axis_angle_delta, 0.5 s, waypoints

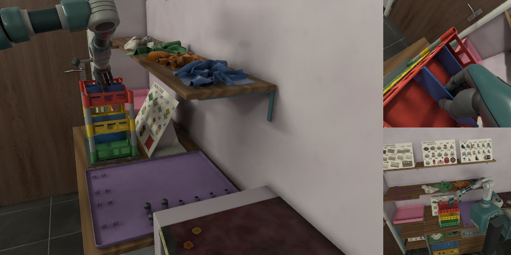R 544 68 316, 19 -6 -98, 24 97 -2, 0, tips 15 40 125, 21 55 125, 4 54 125, -13 51 122, -28 52 109. Base. Camera -67 -1144 679, 64 67 -38, 73 -69 1

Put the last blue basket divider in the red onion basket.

position: 0.0 0.0 -1.0; rotation: 0.58 -0.81 -0.08 0.1; thumb: 0.0 1.4 -0.5; index: -0.1 -1.0 -0.4; middle: 0.0 -0.1 0.0; ring: 0.1 -0.3 -0.1; little: 0.0 0.0 0.0
base: 0.0 0.0 0.0
